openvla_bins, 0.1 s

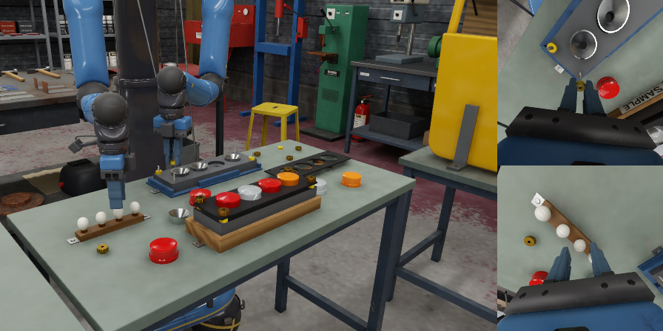R -315 82 1038, -3 93 35, -13 -36 93, 38. L -212 -18 1217, -3 94 35, 98 10 -18, 17. Base. Camera 525, 3 -94 -35

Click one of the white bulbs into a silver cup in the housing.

128 132 130 128 128 128 104 128 133 130 128 128 128 29 128 128 128
